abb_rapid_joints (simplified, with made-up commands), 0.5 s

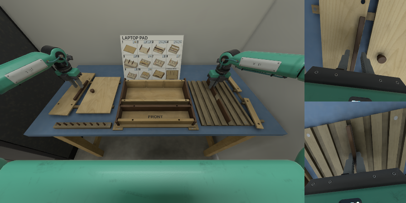R joints 106 53 -122 86 -79 72 28, 643 -409 19, 0 0 -100, 0 -100 0, 7. L joints 85 64 -86 86 -92 89 18, 620 479 50, 0 0 -100, -7 -100 0, 29. Torso joints 587. Base. Head 0 52. Camera 131 0 506, 62 0 -79, 0 -100 0
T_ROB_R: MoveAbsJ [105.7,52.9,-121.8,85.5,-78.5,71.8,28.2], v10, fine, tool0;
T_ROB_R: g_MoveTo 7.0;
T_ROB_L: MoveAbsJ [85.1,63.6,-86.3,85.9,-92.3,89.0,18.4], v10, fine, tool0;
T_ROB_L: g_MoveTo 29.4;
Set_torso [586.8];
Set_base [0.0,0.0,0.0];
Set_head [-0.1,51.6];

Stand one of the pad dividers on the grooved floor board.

T_ROB_R: MoveAbsJ [111.9,52.5,-118.6,87.8,-76.2,79.8,30.8], v200, fine, tool0;
T_ROB_R: g_MoveTo 0.0;
T_ROB_L: MoveAbsJ [85.1,63.6,-86.3,85.8,-92.3,89.0,18.4], v10, fine, tool0;
